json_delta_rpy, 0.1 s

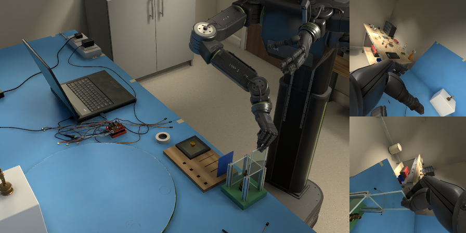R 531 139 242, 51 -3 -86, 27 96 12, 0, tips 13 33 105, 14 44 106, 5 38 53, -8 36 47, -18 35 42. L 503 131 572, 71 -61 -36, -61 -78 12, 81, tips 13 10 103, 18 -89 104, 3 -89 105, -11 -90 102, -24 -88 86. Base. Camera 1505 604 1142, -61 -53 -59, -65 76 0

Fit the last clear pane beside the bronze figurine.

{"right": {"position": {"x": 0.5, "y": 0.2, "z": -0.6}, "rotation": {"roll": 0.0, "pitch": 0.4, "yaw": 0.6}}}
